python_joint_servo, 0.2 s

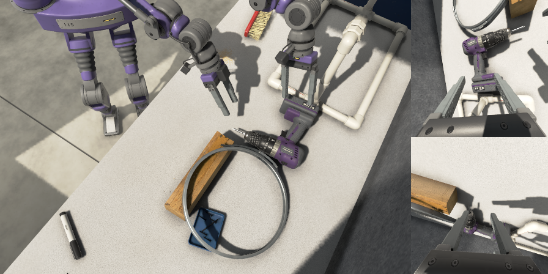R joints -48 52 113 -14 50 -3, 511 399 80, 46 35 -81, -77 61 -17, 52. L joints 39 40 106 21 62 85, 560 580 146, 45 5 -89, -69 -61 -38, 68. Torso joints 287. Camera 1011 191 927, -43 12 -89, 21 98 3
right.servo_j([-0.835, 0.913, 1.978, -0.244, 0.870, -0.053])
right.gripper.move(0.052)
left.servo_j([0.679, 0.692, 1.855, 0.364, 1.080, 1.476])
left.gripper.move(0.068)
torso.move(0.287)

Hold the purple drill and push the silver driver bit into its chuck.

finish()
